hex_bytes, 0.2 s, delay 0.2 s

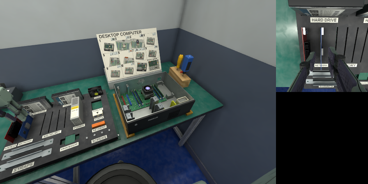R -544 421 276, 1 100 0, 93 -1 37, 30. Base. Camera 512, 0 69 72, 100 0 0

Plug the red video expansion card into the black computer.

80177E83A800800800BFF800800800
